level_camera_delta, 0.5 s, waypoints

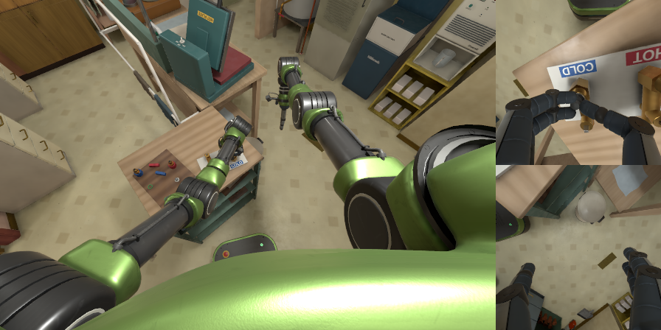R 164 753 649, -1 100 10, -3 -10 99, 126, tips 0 -75 146, 12 74 147, -12 74 147. L -77 852 475, 11 99 8, -98 12 -16, 3, tips 0 10 129, 12 -10 131, -12 -10 130. Base. Camera 919, 0 90 44, 100 0 0

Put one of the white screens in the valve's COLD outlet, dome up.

R500500500 L500505501500500500497t500498499i500503499m500502499 B500500500
